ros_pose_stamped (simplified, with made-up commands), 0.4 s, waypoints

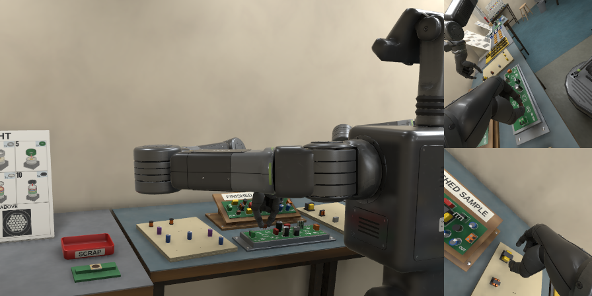R 638 -154 875, 0 0 -100, 99 14 0, 22, tips 15 21 124, 15 72 125, 6 44 74, -10 40 66, -22 39 60. L 426 127 866, -1 -4 -100, -5 100 -4, 0, tips 16 -35 124, 16 -57 125, 7 -45 63, -10 -43 56, -22 -42 51. Camera -658 727 1301, 90 -38 -19, -38 -92 6
right_pose: {position: {x: 0.6383, y: -0.1536, z: 0.8753}, orientation: {x: -0.658, y: -0.753, z: 0.001, w: 0.000}}
right_gripper: {position: 0.0219}
right_thumb: {thumb_x: 0.0148, thumb_y: 0.0212, thumb_z: 0.1243}
right_index: {index_x: 0.0152, index_y: 0.0723, index_z: 0.1252}
right_middle: {middle_x: 0.0062, middle_y: 0.0439, middle_z: 0.0745}
right_ring: {ring_x: -0.0101, ring_y: 0.0401, ring_z: 0.0658}
right_little: {little_x: -0.0216, little_y: 0.0393, little_z: 0.0597}
left_pose: {position: {x: 0.4262, y: 0.1272, z: 0.8664}, orientation: {x: 0.025, y: -0.999, z: 0.021, w: 0.003}}
left_gripper: {position: 0.0004}
left_thumb: {thumb_x: 0.0157, thumb_y: -0.0355, thumb_z: 0.1235}
left_index: {index_x: 0.0160, index_y: -0.0568, index_z: 0.1249}
left_middle: {middle_x: 0.0067, middle_y: -0.0450, middle_z: 0.0626}
left_ring: {ring_x: -0.0103, ring_y: -0.0430, ring_z: 0.0561}
left_little: {little_x: -0.0220, little_y: -0.0415, little_z: 0.0512}

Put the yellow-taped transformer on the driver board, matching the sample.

right_pose: {position: {x: 0.6385, y: -0.1521, z: 0.8747}, orientation: {x: -0.658, y: -0.753, z: 0.001, w: 0.000}}
right_gripper: {position: 0.0221}
right_thumb: {thumb_x: 0.0149, thumb_y: 0.0210, thumb_z: 0.1243}
right_index: {index_x: 0.0149, index_y: 0.0726, index_z: 0.1250}
right_middle: {middle_x: 0.0061, middle_y: 0.0439, middle_z: 0.0746}
right_ring: {ring_x: -0.0101, ring_y: 0.0400, ring_z: 0.0659}
right_little: {little_x: -0.0214, little_y: 0.0394, little_z: 0.0597}
left_pose: {position: {x: 0.4263, y: 0.1290, z: 0.8657}, orientation: {x: 0.026, y: -0.999, z: 0.020, w: 0.004}}
left_gripper: {position: 0.0005}
left_thumb: {thumb_x: 0.0178, thumb_y: -0.0511, thumb_z: 0.1177}
left_index: {index_x: 0.0182, index_y: -0.0417, index_z: 0.1189}
left_middle: {middle_x: 0.0066, middle_y: -0.0450, middle_z: 0.0630}
left_ring: {ring_x: -0.0106, ring_y: -0.0425, ring_z: 0.0556}
left_little: {little_x: -0.0213, little_y: -0.0407, little_z: 0.0518}
